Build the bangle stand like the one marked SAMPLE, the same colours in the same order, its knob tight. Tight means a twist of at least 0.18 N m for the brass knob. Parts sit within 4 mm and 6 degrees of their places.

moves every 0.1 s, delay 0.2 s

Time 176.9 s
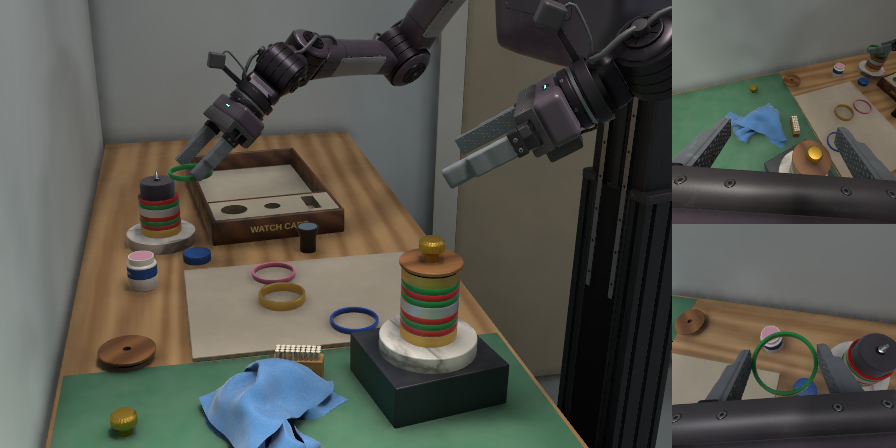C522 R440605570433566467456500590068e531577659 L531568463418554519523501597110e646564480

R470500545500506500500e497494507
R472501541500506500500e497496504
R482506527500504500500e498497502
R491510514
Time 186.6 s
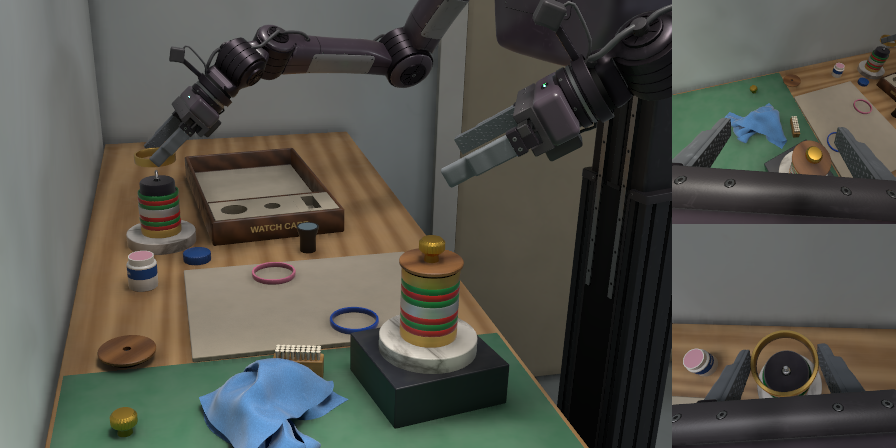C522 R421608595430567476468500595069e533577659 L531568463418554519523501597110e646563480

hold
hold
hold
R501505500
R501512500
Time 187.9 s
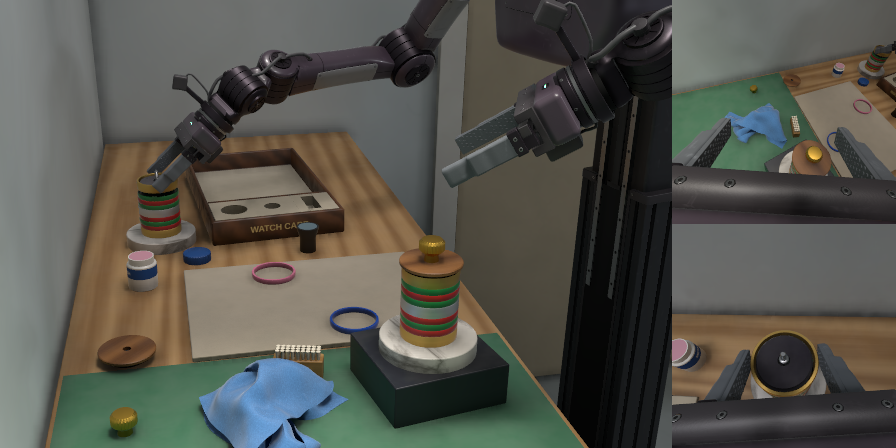C522 R421619595429567477469500595069e534577660 L531568463418554519523501597110e646563480

R501499501
hold
hold
hold
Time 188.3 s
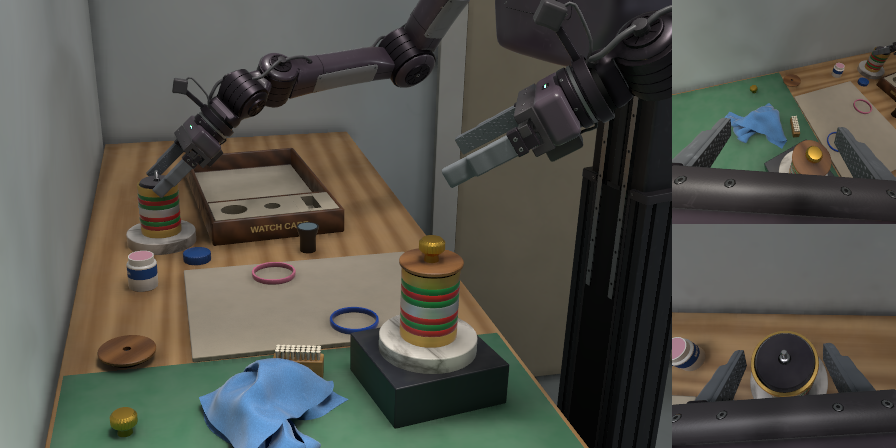C522 R421620595430567477469500595081e534577659 L531568463418554519523501597110e646563480

hold
R506495502e504503500
R512490504500500500511
R519482503
R521476502500503499500
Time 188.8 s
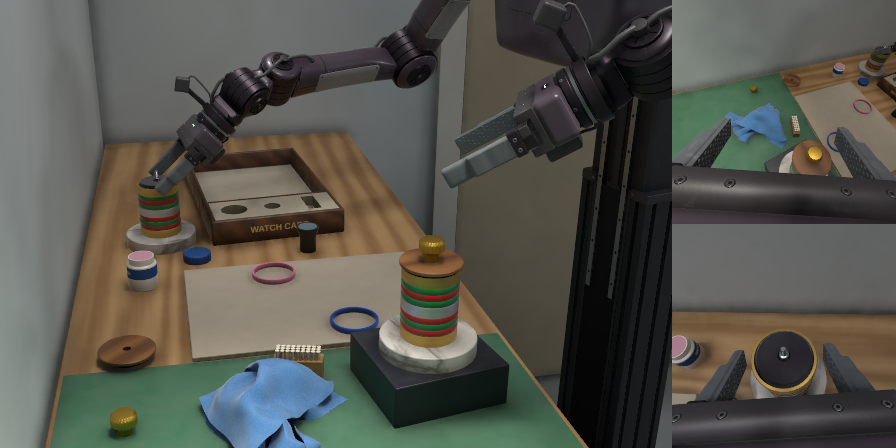C522 R423619595430567477469500595081e535578660 L531568463418554519523501597110e646563480

R516480499500508496500
R508487496501512493500
R503490492501514493500
R501490491501513494500
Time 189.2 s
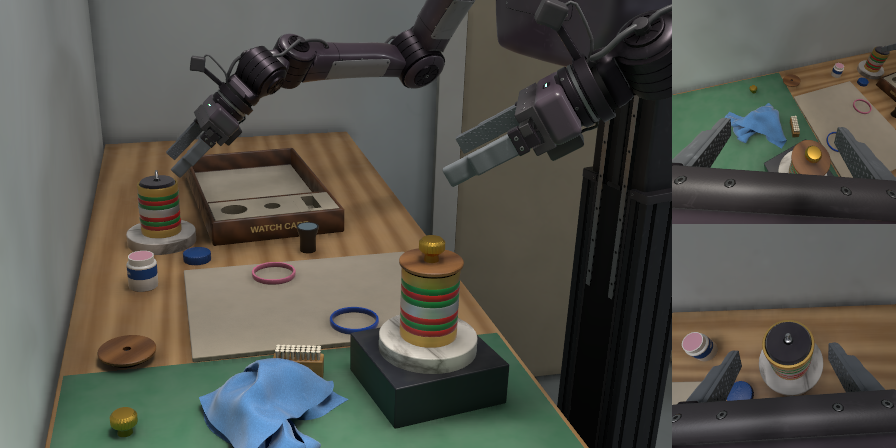C522 R430611596431570483476501597092e538578662 L531567463418554519523501597110e646564480

R501492494501510495500
R501495497501506497500
R502497499500503498500
R501499501
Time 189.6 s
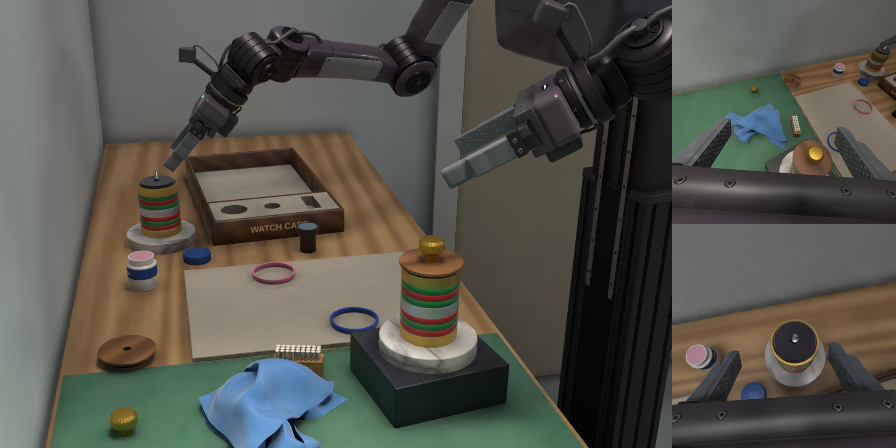C522 R431607592435576496494500600092e534580653 L531568463418554519523501597110e646563480

hold
hold
hold
hold
B502503503
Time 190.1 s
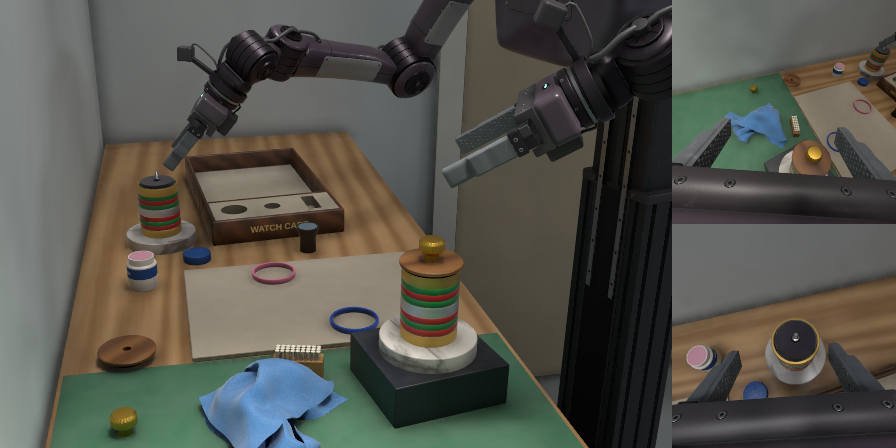C522 R431607592436577497495500600092e533581651 L531568463418554519523501597110e646564480

B508511510
B516522519
B523534528
B528543536
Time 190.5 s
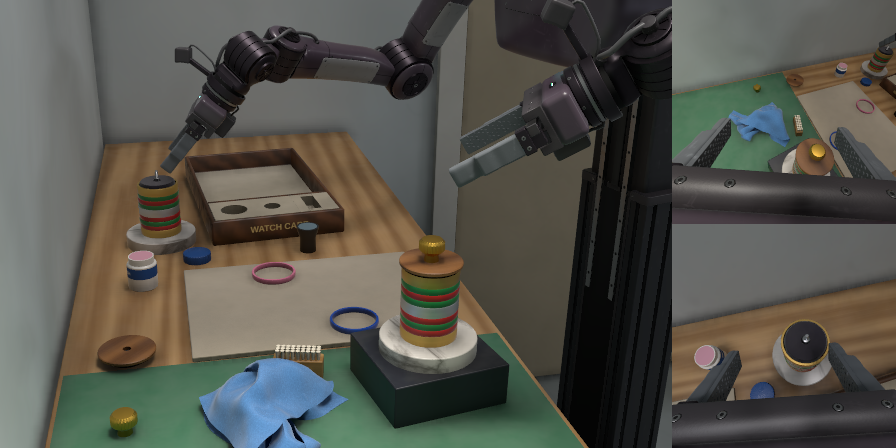C522 R430607586436577495493501600092e532581648 L533567460418554517521502598110e647564478

B532548540
B533549542
B531547540
B527542536
